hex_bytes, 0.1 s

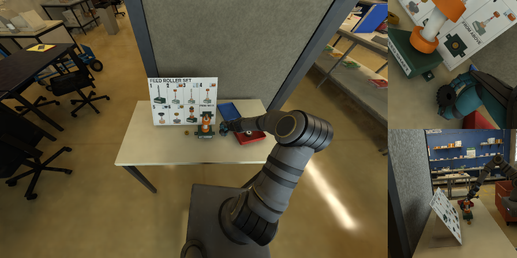R 191 669 496, 0 100 0, -21 0 98, 44, tips 13 11 104, 20 68 105, 6 67 105. Base. Camera 1510, 0 79 61, 100 0 0

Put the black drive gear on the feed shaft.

7FC7FF7B5800800800A20800800800800800800800800800800800800
